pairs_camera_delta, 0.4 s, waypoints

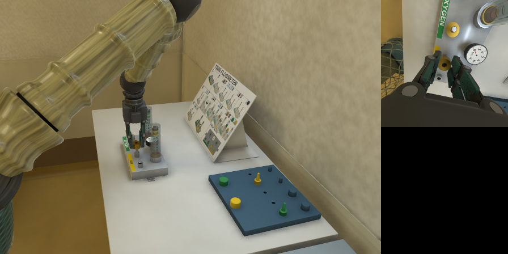R -198 50 1309, -2 89 45, 97 -9 23, 27. Base. Camera 743, 3 -89 -45

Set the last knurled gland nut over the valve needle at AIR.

position x=-1 y=+11 z=+6 rotation rx=+0.1 ry=+0.0 rz=+0.0 grip=-7 | base forward=+0 left=+0 turn_left=+0.0
